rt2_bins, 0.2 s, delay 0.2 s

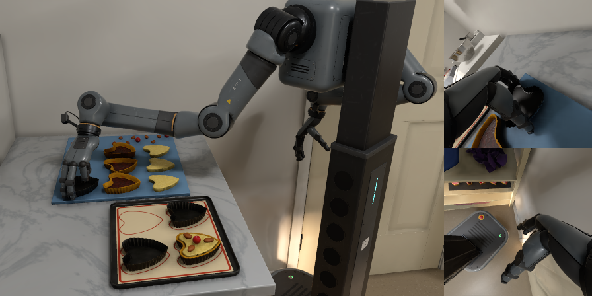R 152 -183 782, -54 4 -84, 83 20 -52, 96, tips 17 -13 122, 29 106 123, 6 107 125, -18 107 121. L 406 642 849, 0 -1 -100, 55 -84 0, 93, tips 16 10 123, 29 -100 124, 6 -100 125, -13 -41 59. Base. Camera -616 1225 1432, 60 -70 -38, -75 -67 4

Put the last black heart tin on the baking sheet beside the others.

0 128 128 128 128 128 128 0 128 128 128 128 128 128 128 128 128 128 128 128 119 127 150 128 128 126 48 128 128 128 128 128 128 128 128 128 128 128 128 128 128 128
